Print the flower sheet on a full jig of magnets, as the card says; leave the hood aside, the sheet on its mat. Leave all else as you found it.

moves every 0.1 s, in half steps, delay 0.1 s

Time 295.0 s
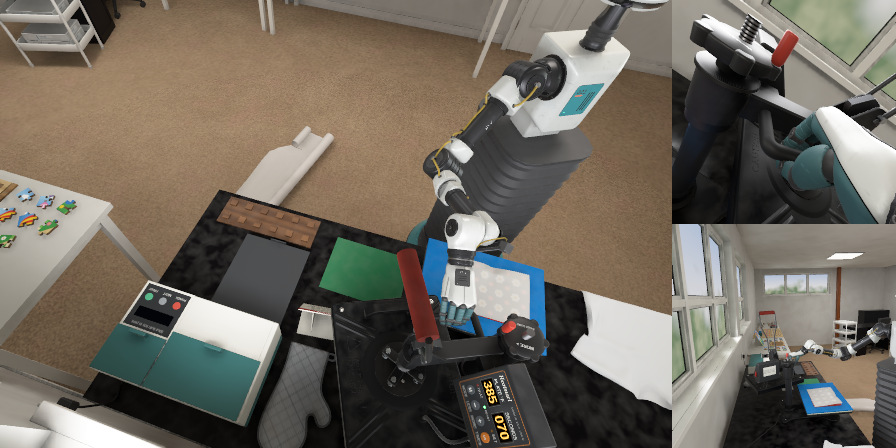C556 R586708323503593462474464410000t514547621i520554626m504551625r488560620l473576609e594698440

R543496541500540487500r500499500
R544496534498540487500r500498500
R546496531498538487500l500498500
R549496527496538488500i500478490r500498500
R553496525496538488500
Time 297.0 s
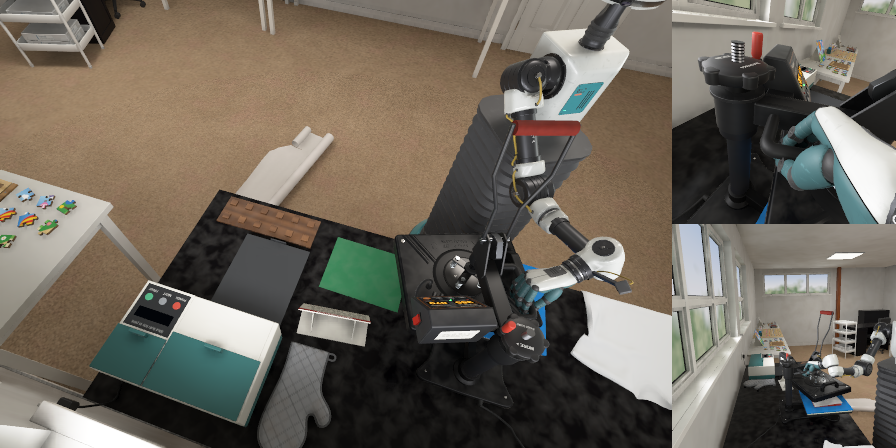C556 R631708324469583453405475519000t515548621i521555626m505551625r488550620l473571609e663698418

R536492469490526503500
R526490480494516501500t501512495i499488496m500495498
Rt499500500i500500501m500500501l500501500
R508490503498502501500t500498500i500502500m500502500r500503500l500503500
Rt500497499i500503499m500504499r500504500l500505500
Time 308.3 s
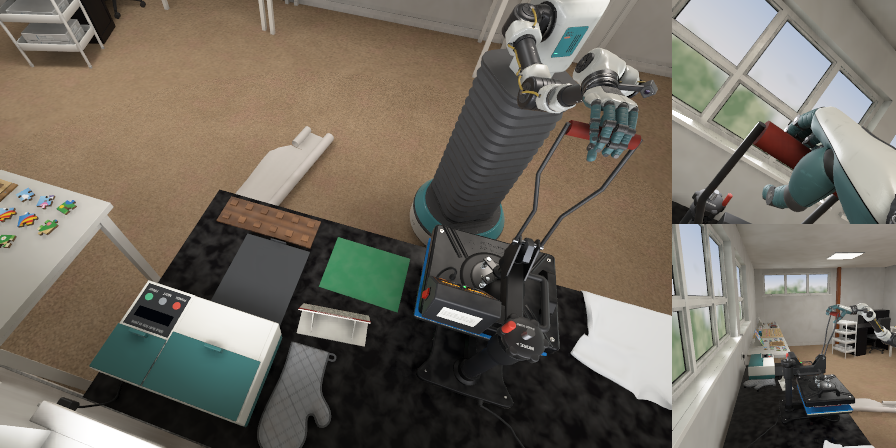C556 R635615372477564427481423439051t515512625i521578625m504578625r488579622l473589609e662657479

Rt500504500i500495500m500495500r500495500
Rt500504500i500495500m500495500r500495500
Rt500504500i500495500m500495500r500495500
Rt500505500i500495500m500495500r500495500
Rt500504500i500495500m500495500r500495500
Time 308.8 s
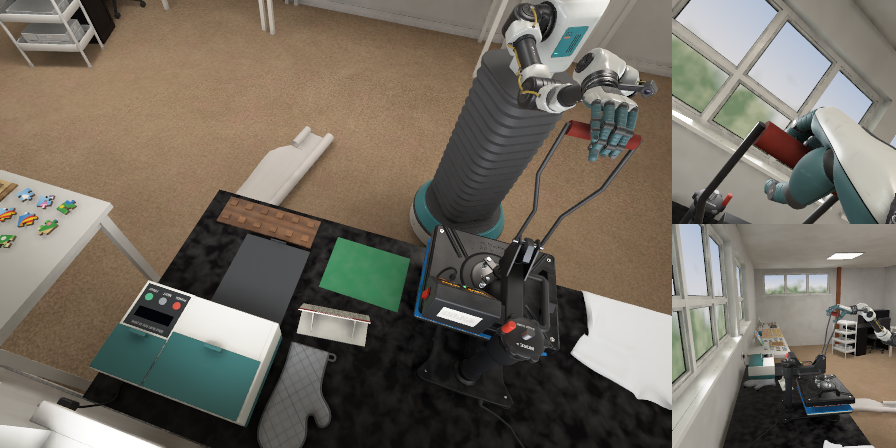C556 R635615372477564427481423439038t515517625i521570625m504571625r488572622l473590609e662657479

Rt500505500i500495500m500495500r500495500
Rt500505500i500495500m500495500r500495500
Rt500505500i500495500m500495500r500495500
Rt500505500i500495500m500495500r500495500
Rt500505500i500495500m500495500r500495500
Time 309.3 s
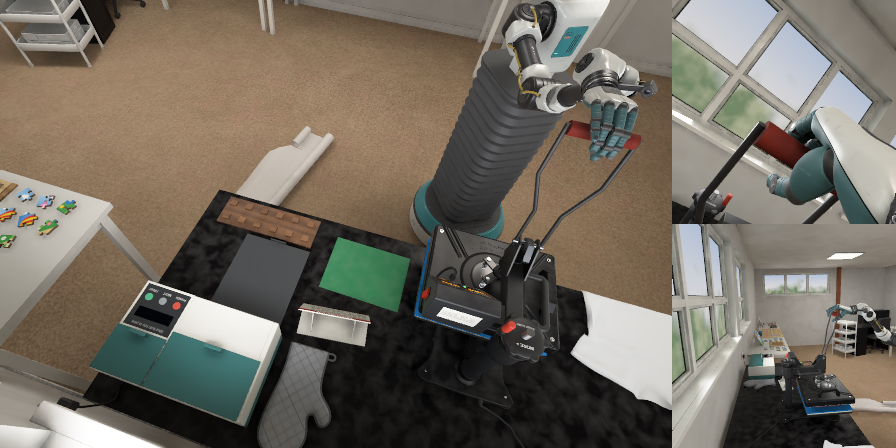C556 R635615372477564427481423439022t515525625i521562625m504562625r488564622l472590609e662657479

Rt500505500i500495500m500495500r500495500
Rt500505500i500495500m500495500r500494500
Rt500505500i500494500m500495500r499494500
Rt500505500i500494500m500495500r499494500
Rt500505500m500495500r500495500
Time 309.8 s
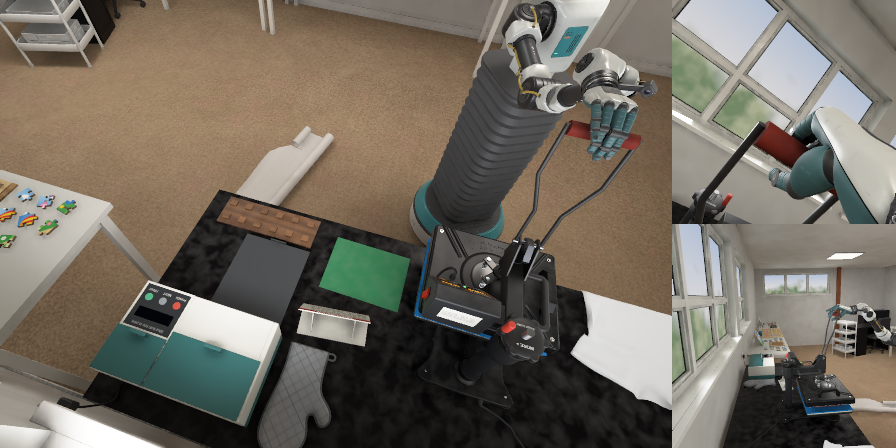C556 R635615372477564427481423439008t515532625i521555626m504555626r488556622l472590609e662657479

Rt500505500i500498500
Rt500505500i500498499
Rt500506498i500492497m500498499r500495500
R504498509t502519492i499484494m500495497
R509502522t504529485i498480491m500492495l500499500
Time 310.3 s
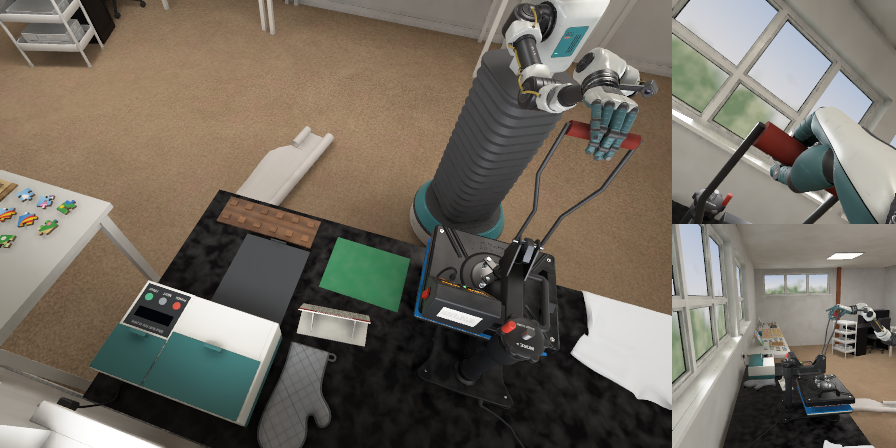C556 R635615372477564427481423439000t515538624i521552626m504549625r488549622l472590609e662657479

R515510544t504529485i498478490m501493496
R524522571t503524487l500499500
R532532591t503522489i497477489l500498501
R532540598t502522489l500497501
R531546594l500498500
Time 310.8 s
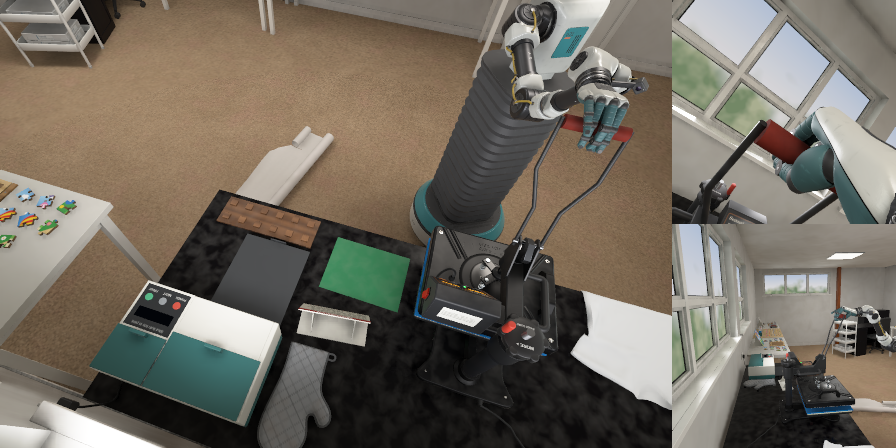C556 R639621385477564427481423439000t516544622i521552626m506545623r488547622l472588610e662674484

R532550591l500501500
R530556588l500501500
R527562582
R527566578l501500500
R525570573
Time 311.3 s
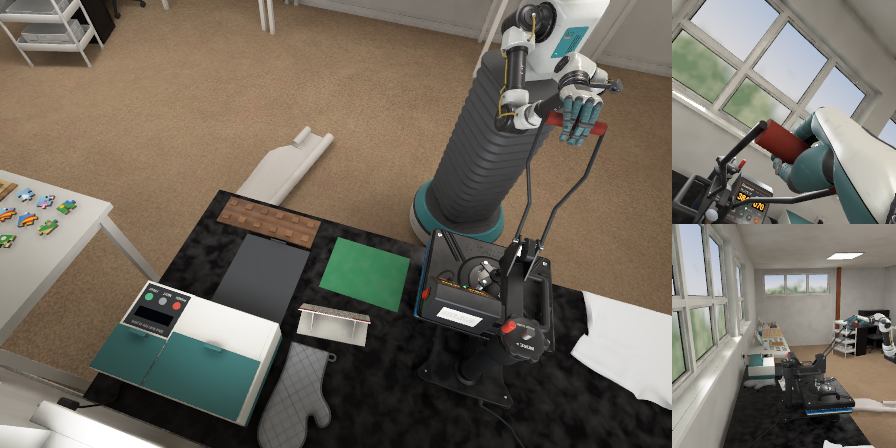C556 R645635403477564426481423439000t516544622i522551626m506545623r488547622l472587610e662692493

R523576569
R522582563
R518584556i497478490l500501500
R517586548t503524487i497478490
R515584539
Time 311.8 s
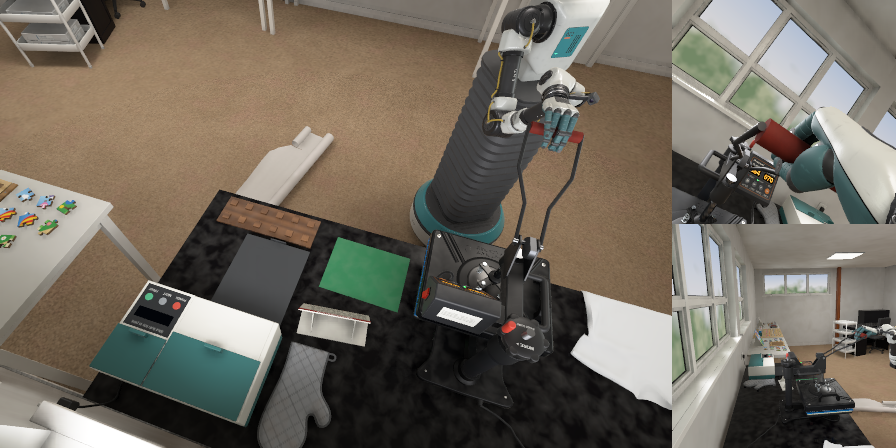C556 R649654417478564426480423439000t517545621i522554626m506545623r488547622l472588610e662709510

R511576532r501496497
R511570526
R509568522
R508568521
R507566519
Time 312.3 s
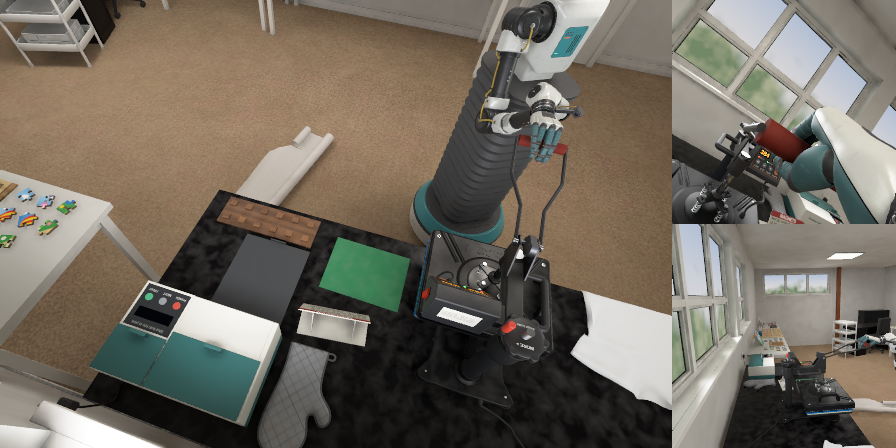C556 R651672423478564427480424439000t517547621i521554626m506546623r488544620l472588610e662720527

R506562517
R506558513
R506554513
R505538511
R505522511i498478490r500501500
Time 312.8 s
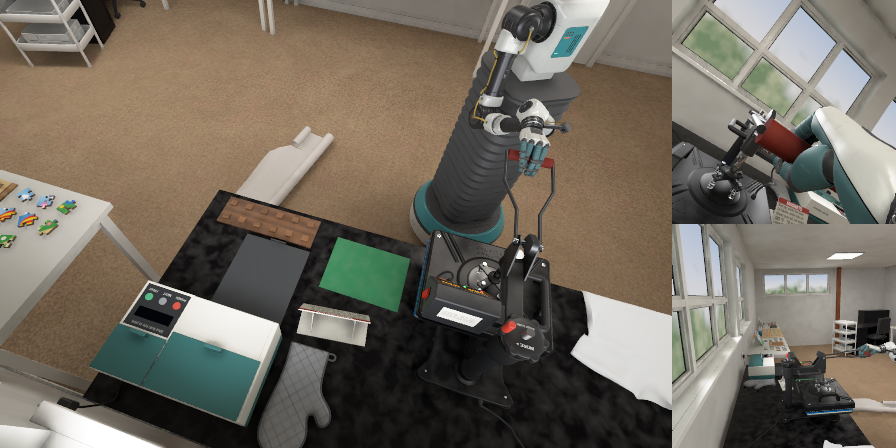C556 R651688424477565427480424438000t517546621i521553626m506545623r489543619l473588610e660724538

R505512511
hold
hold
hold
hold
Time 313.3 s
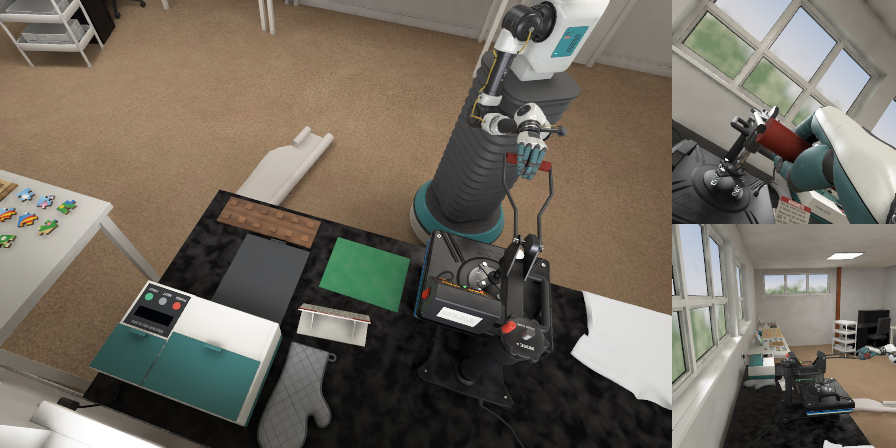C556 R651689424478564427480424439000t517547621i520555627m506546623r489544619l473588610e660724538

hold
hold
hold
hold
hold
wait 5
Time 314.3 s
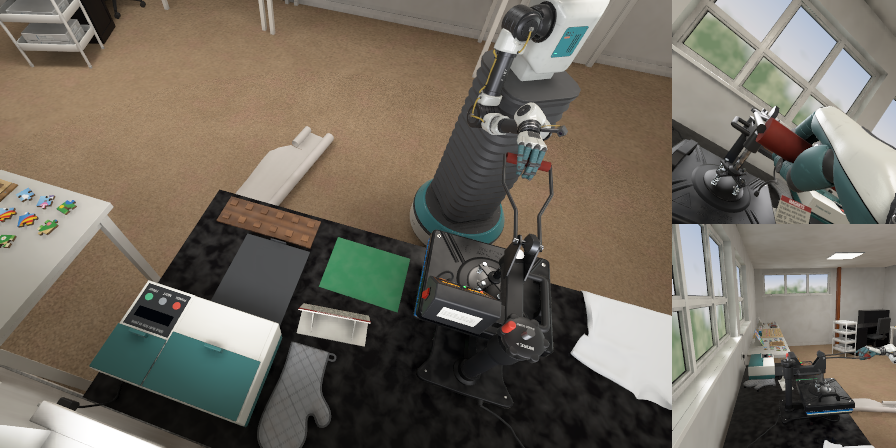C556 R652689424478565427480424438000t517547621i520555627m506546623r489544619l473588610e660724538

hold
hold
hold
hold
hold
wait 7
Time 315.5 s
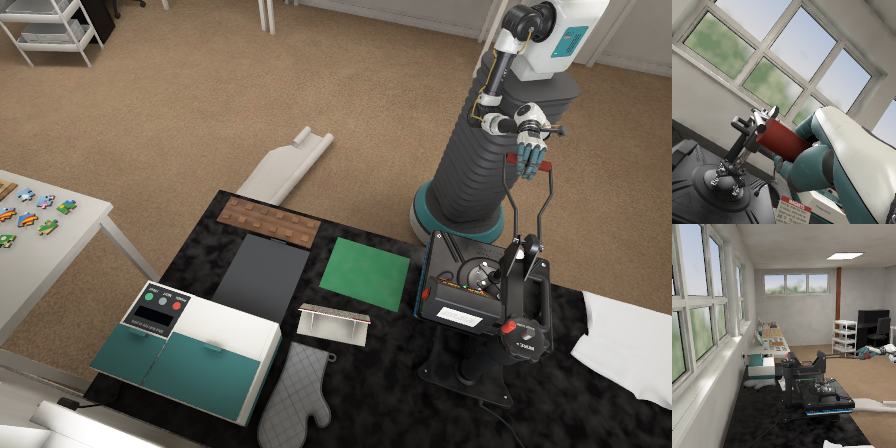C556 R652689424478565427480424438000t517547621i520555627m506546623r489544619l473588610e660724538

hold
hold
hold
hold
hold
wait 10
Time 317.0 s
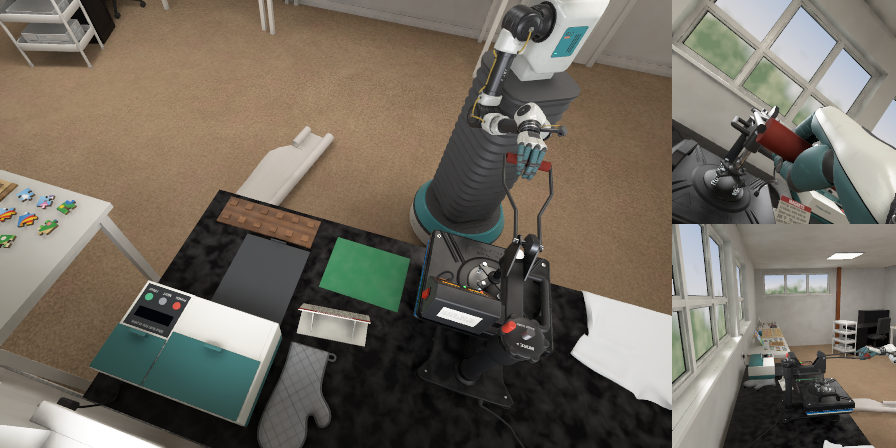C556 R652689424478565427480424438000t517547621i520555627m506546623r489544619l473588610e660724538

hold
hold
hold
hold
hold
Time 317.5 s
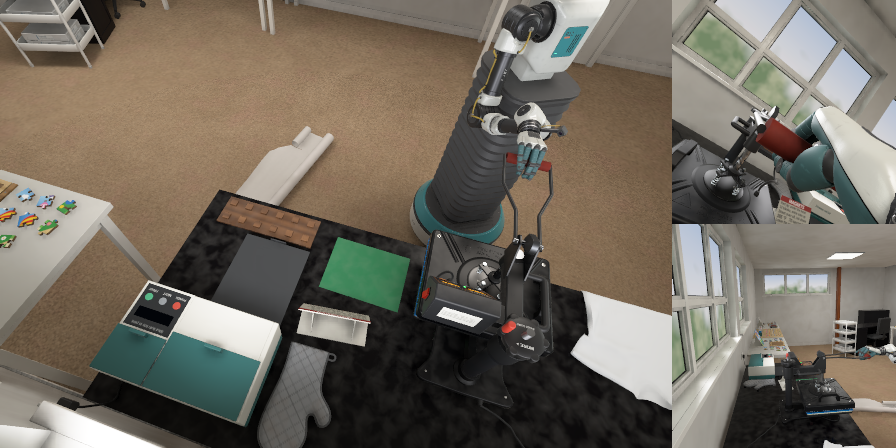C556 R652689424478565427480424438000t517547621i520555627m506546623r489544619l473588610e660724538

hold
hold
hold
hold
hold
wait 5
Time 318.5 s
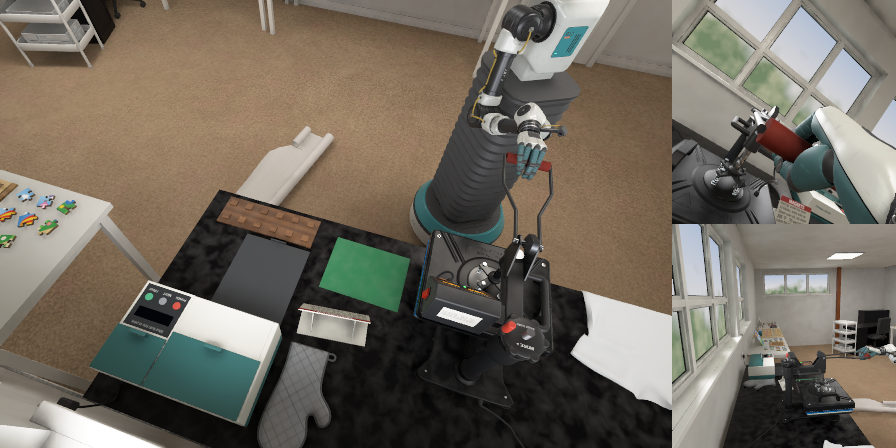C556 R652689424478565427480424438000t517547621i520555627m506546623r489544619l473588610e660724538

hold
hold
hold
hold
hold
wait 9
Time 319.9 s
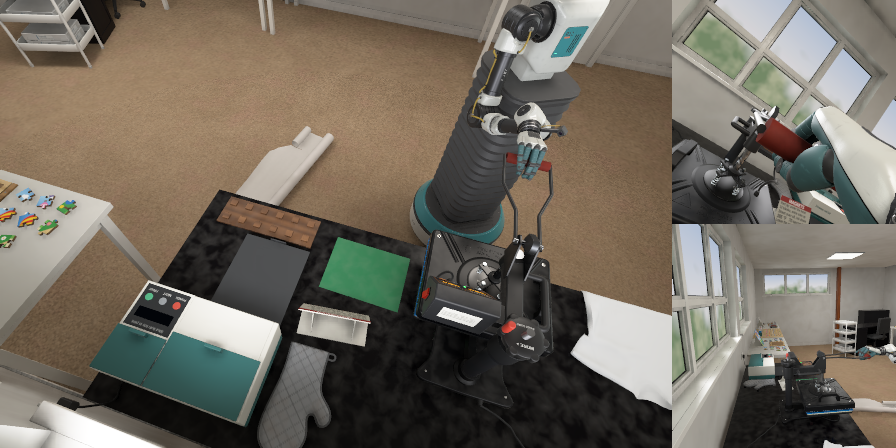C556 R652689424478565427480424438000t517547621i520555627m506546623r489544619l473588610e660724538

hold
hold
hold
hold
hold
hold
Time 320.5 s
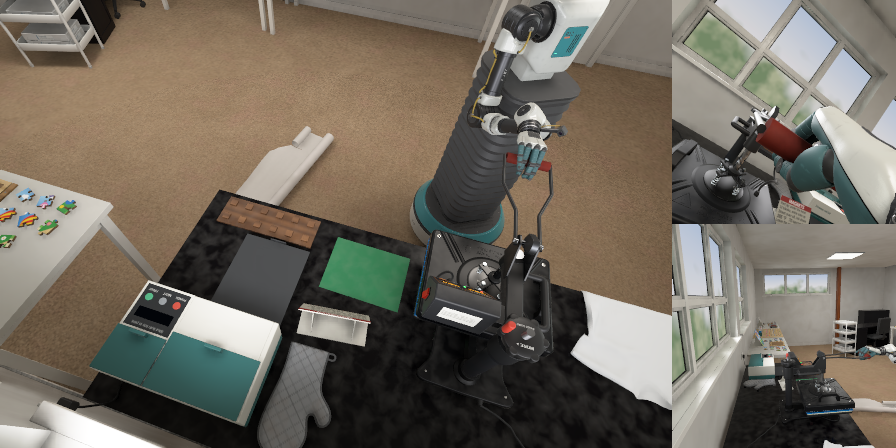C556 R652689424478565427480424438000t517547621i520555627m506546623r489544619l473588610e660724538

hold
hold
hold
hold
hold
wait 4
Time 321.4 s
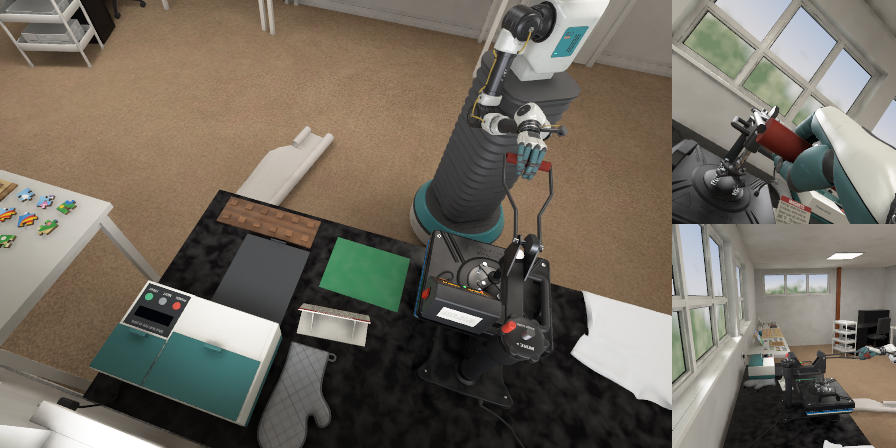C556 R652689424478565427480424438000t517547621i520555627m506546623r489544619l473588610e660724538

hold
hold
hold
hold
hold
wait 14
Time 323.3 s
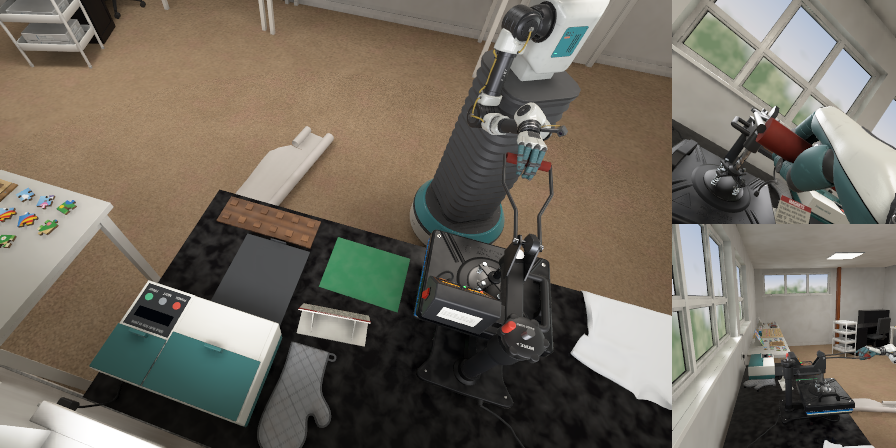C556 R652689424478565427480424438000t517547621i520555627m506546623r489544619l473588610e660724538

hold
hold
hold
hold
hold
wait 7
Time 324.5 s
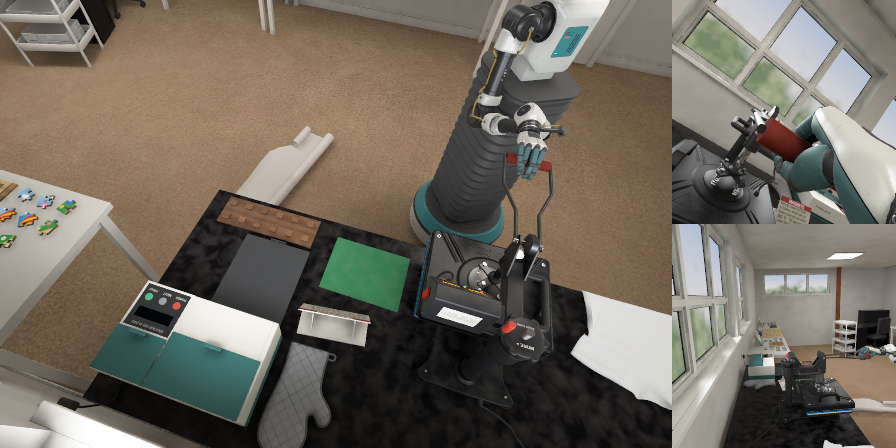C556 R652689424478565427480424438000t517547621i520555627m506546623r489544619l473588610e660724538

hold
hold
hold
hold
hold
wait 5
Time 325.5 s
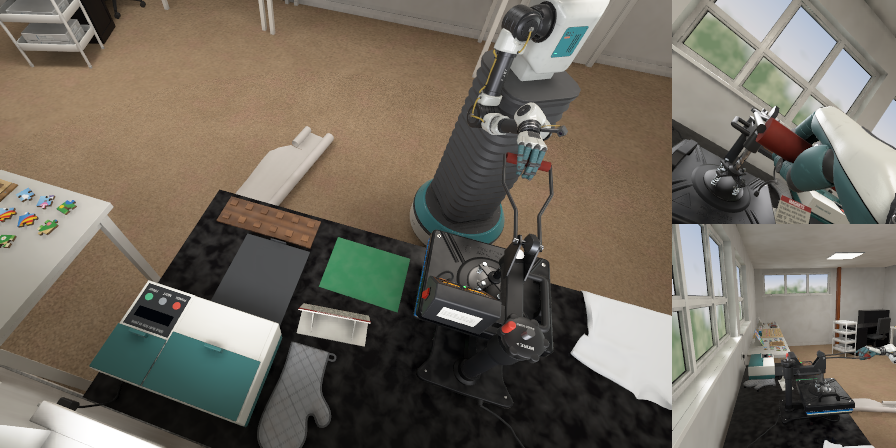C556 R652689424478565427480424438000t517547621i520555627m506546623r489544619l473588610e660724538

hold
hold
hold
hold
hold
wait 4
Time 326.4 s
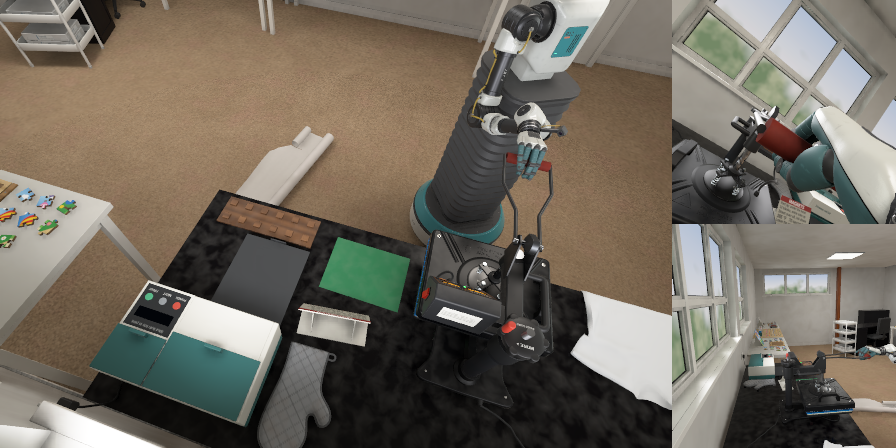C556 R652689424478565427480424438000t517547621i520555627m506546623r489544619l473588610e660724538

hold
hold
hold
hold
hold
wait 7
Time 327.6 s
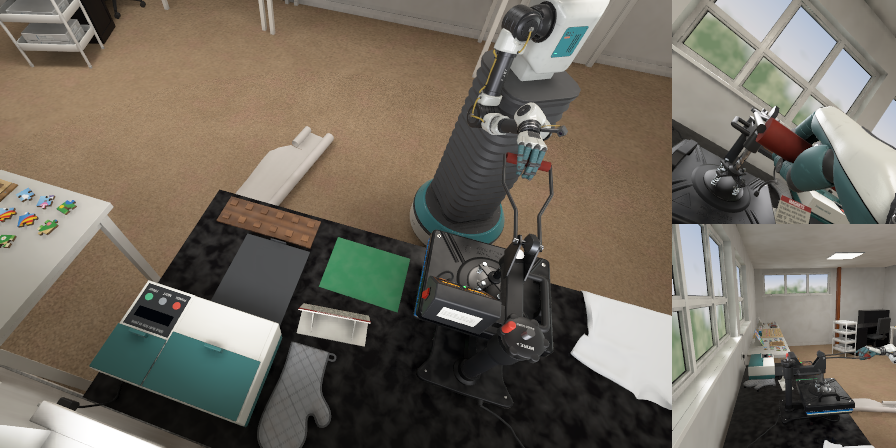C556 R652689424478565427480424438000t517547621i520555627m506546623r489544619l473588610e660724538

hold
hold
hold
hold
hold
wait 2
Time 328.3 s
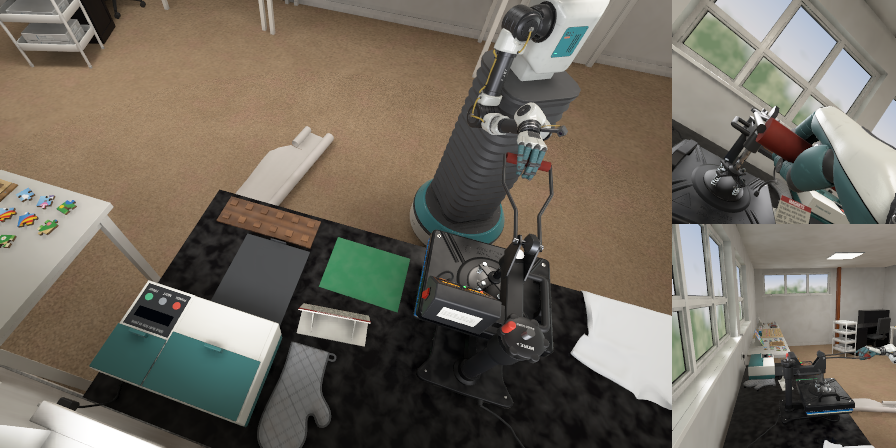C556 R652689424478565427480424438000t517547621i520555627m506546623r489544619l473588610e660724538

hold
hold
hold
hold
hold
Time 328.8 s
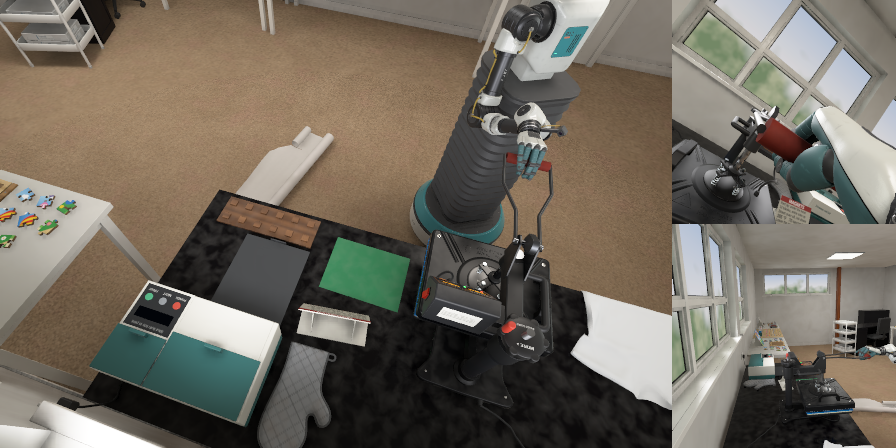C556 R652689424478565427480424438000t517547621i520555627m506546623r489544619l473588610e660724538

hold
hold
hold
hold
hold
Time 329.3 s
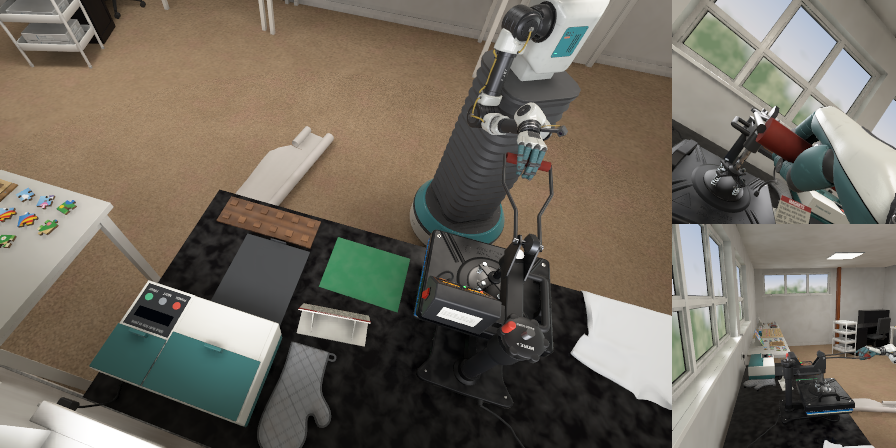C556 R652689424478565427480424438000t517547621i520555627m506546623r489544619l473588610e660724538

hold
hold
hold
hold
hold
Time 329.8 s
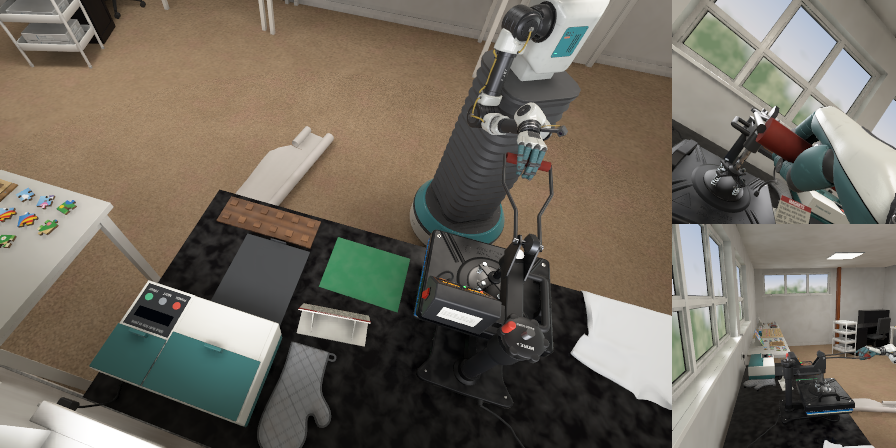C556 R652689424478565427480424438000t517547621i520555627m506546623r489544619l473588610e660724538

hold
hold
hold
hold
hold
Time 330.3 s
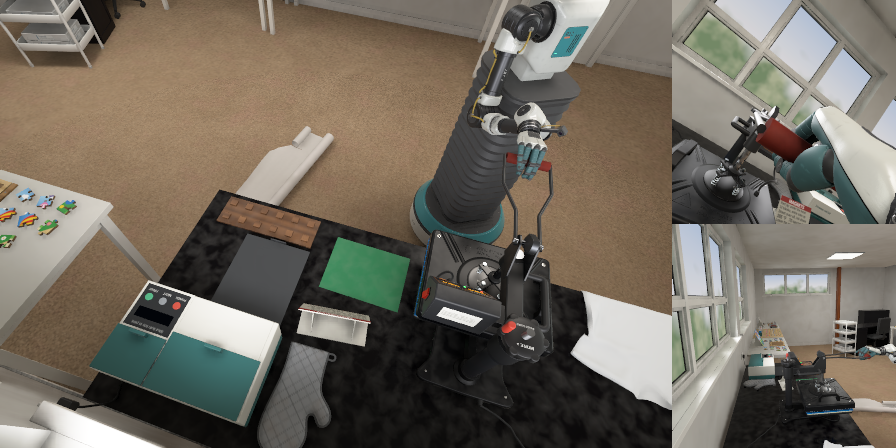C556 R652689424478565427480424438000t517547621i520555627m506546623r489544619l473588610e660724538

hold
hold
hold
hold
hold
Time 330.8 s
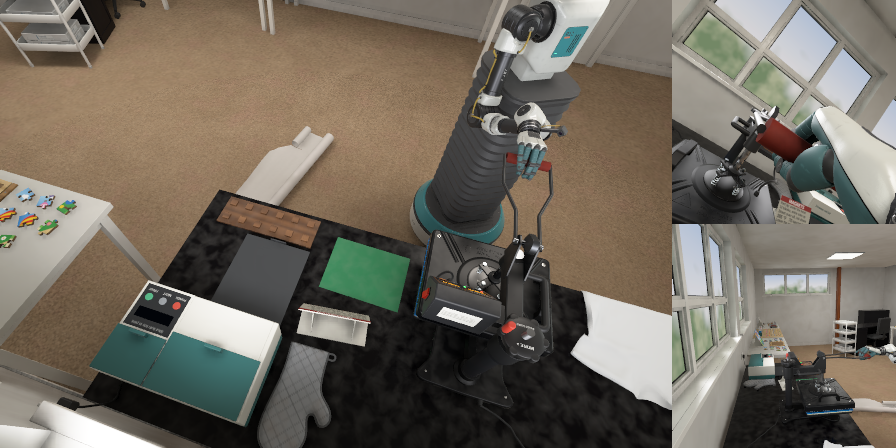C556 R652689424478565427480424438000t517547621i520555627m506546623r489544619l473588610e660724538

hold
hold
hold
hold
hold
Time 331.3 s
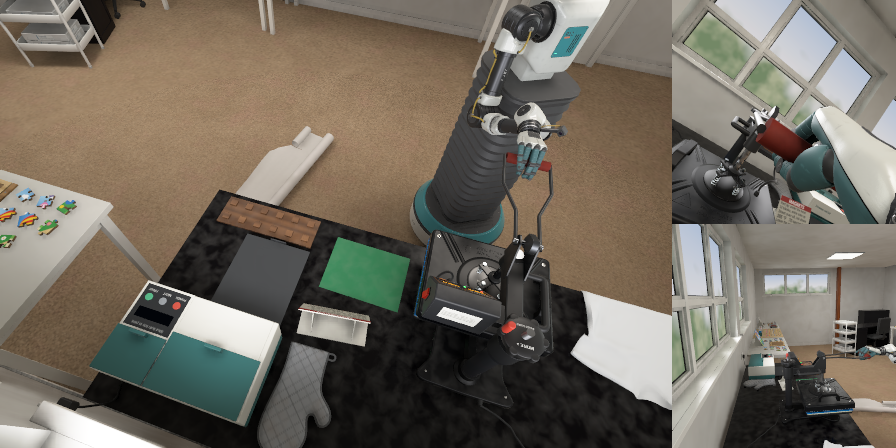C556 R652689424478565427480424438000t517547621i520555627m506546623r489544619l473588610e660724538

hold
hold
hold
hold
hold
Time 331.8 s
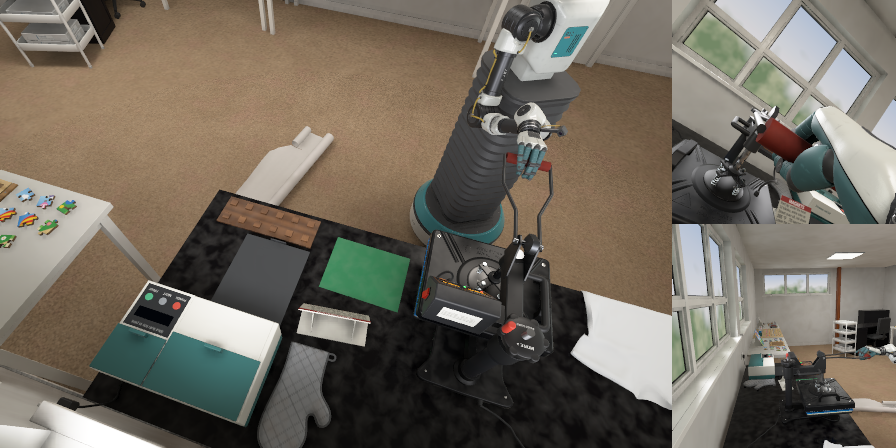C556 R652689424478565427480424438000t517547621i520555627m506546623r489544619l473588610e660724538

hold
hold
hold
hold
hold
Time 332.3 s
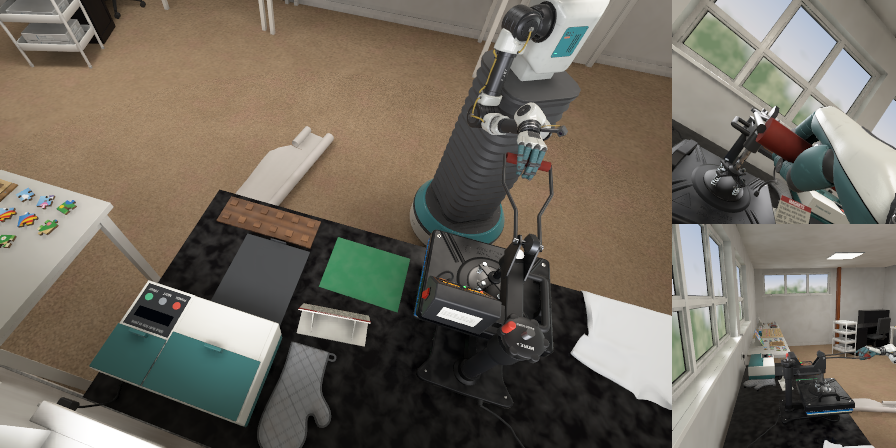C556 R652689424478565427480424438000t517547621i520555627m506546623r489544619l473588610e660724538

hold
hold
hold
hold
hold
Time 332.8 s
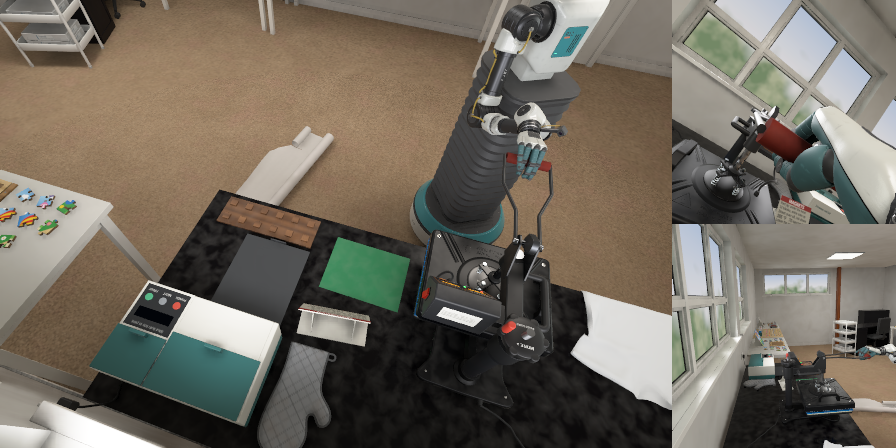C556 R652689424478565427480424438000t517547621i520555627m506546623r489544619l473588610e660724538

hold
hold
hold
hold
hold
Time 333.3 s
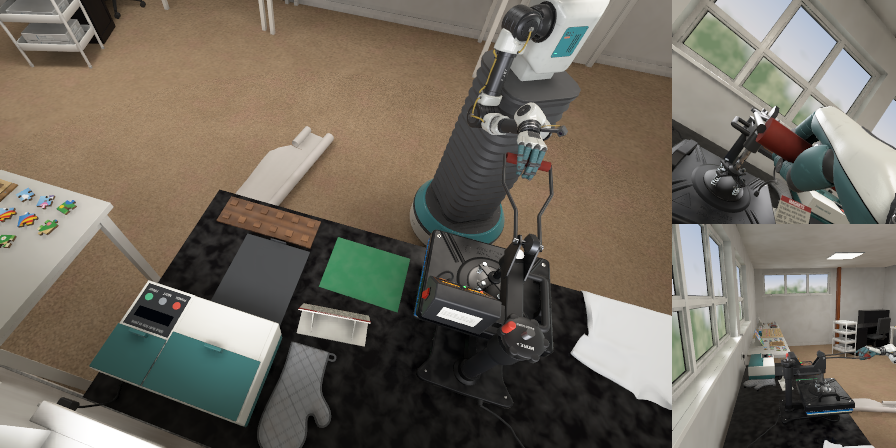C556 R652689424478565427480424438000t517547621i520555627m506546623r489544619l473588610e660724538

hold
hold
hold
hold
hold
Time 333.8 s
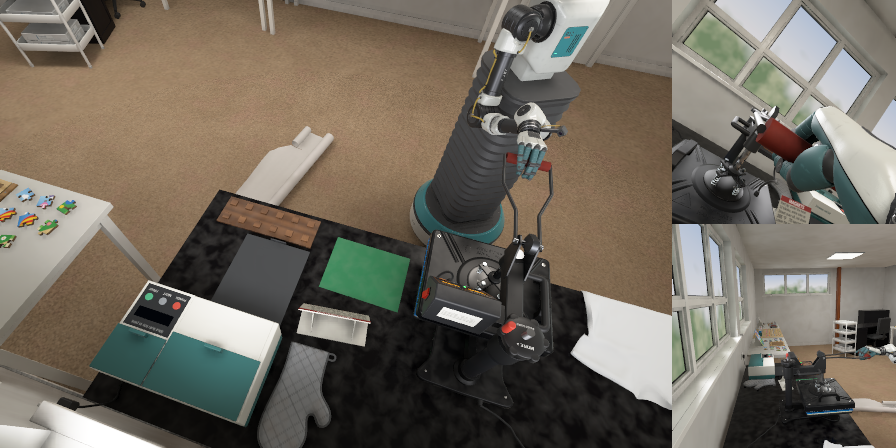C556 R652689424478565427480424438000t517547621i520555627m506546623r489544619l473588610e660724538

hold
hold
hold
hold
hold
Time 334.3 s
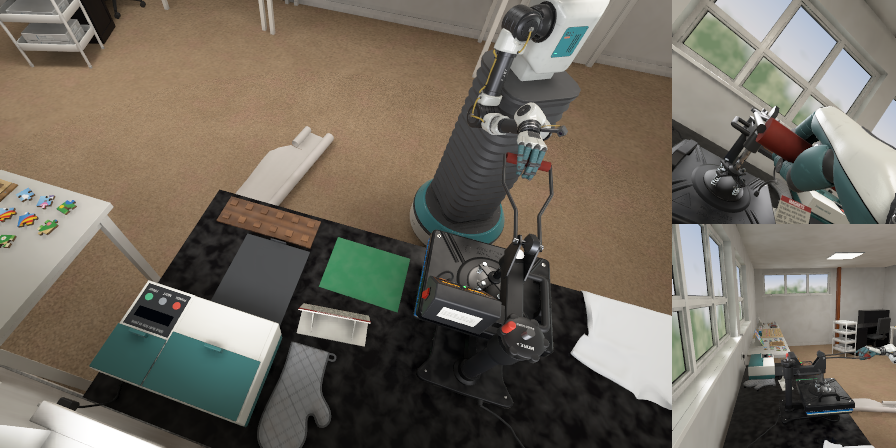C556 R652689424478565427480424438000t517547621i520555627m506546623r489544619l473588610e660724538

hold
hold
hold
hold
hold
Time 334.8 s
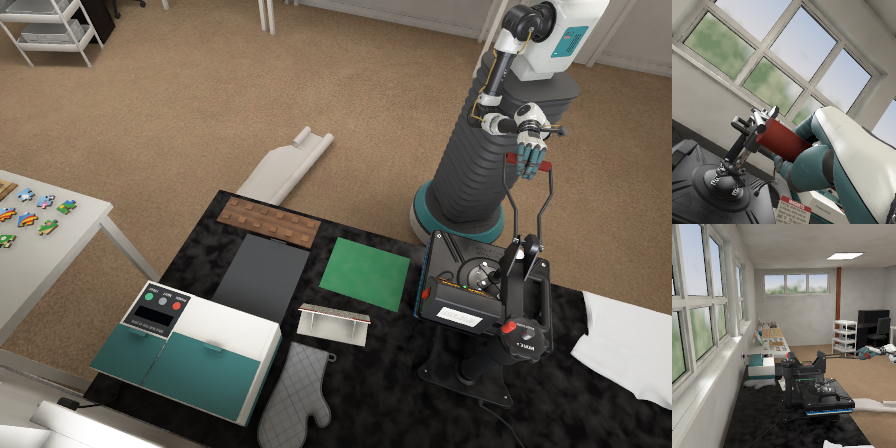C556 R652689424478565427480424438000t517547621i520555627m506546623r489544619l473588610e660724538

hold
hold
hold
hold
hold
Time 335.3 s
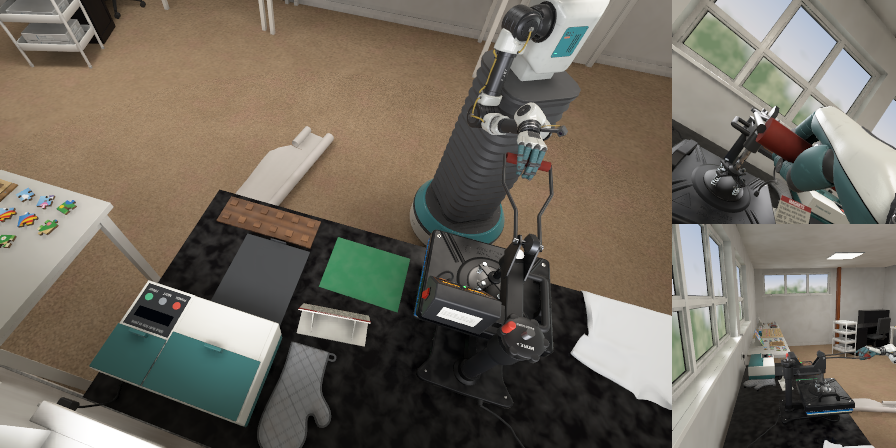C556 R652689424478565427480424438000t517547621i520555627m506546623r489544619l473588610e660724538

hold
hold
hold
hold
hold
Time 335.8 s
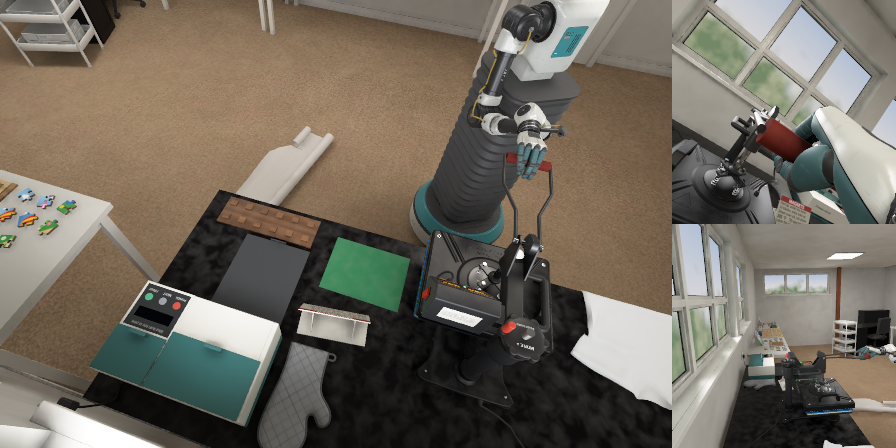C556 R652689424478565427480424438000t517547621i520555627m506546623r489544619l473588610e660724538

hold
hold
hold
hold
hold
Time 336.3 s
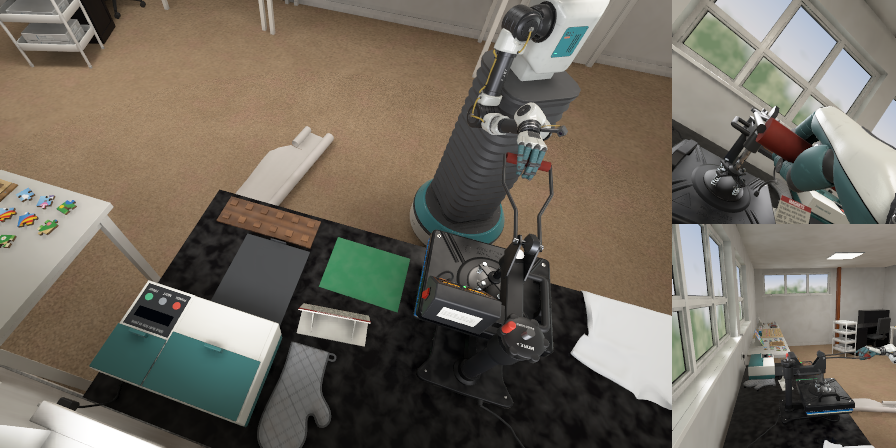C556 R652689424478565427480424438000t517547621i520555627m506546623r489544619l473588610e660724538

hold
hold
hold
hold
hold
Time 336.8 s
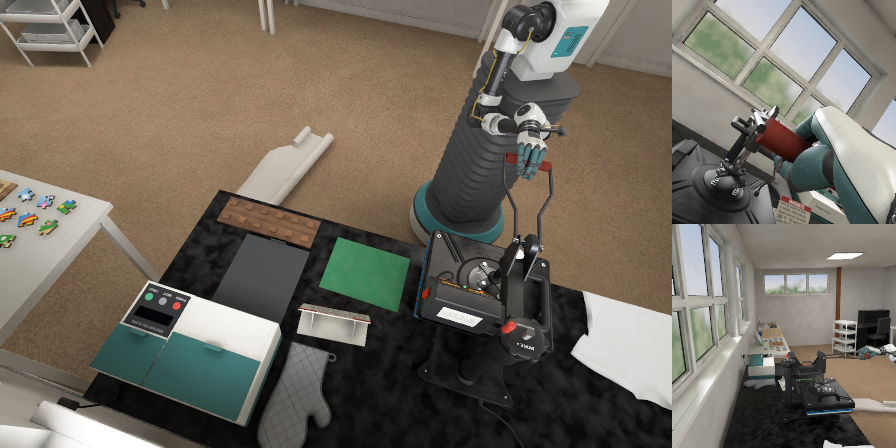C556 R652689424478565427480424438000t517547621i520555627m506546623r489544619l473588610e660724538

hold
hold
hold
hold
hold
